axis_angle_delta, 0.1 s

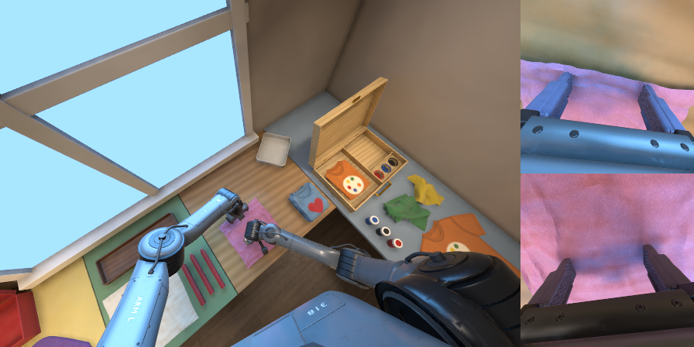R 284 -30 20, 0 0 -100, -29 96 0, 94. L 414 11 20, 0 0 -100, 29 -96 0, 92. Base. Head -25 67. Camera 213 -24 966, 36 -17 -92, -42 -91 0

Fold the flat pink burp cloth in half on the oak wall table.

right position: -0.1 0.0 0.7; rotation: -0.11 0.11 0.99 0.3
left position: -0.1 0.0 0.7; rotation: 0.01 0.11 0.99 0.3
base: 0.0 0.0 0.0
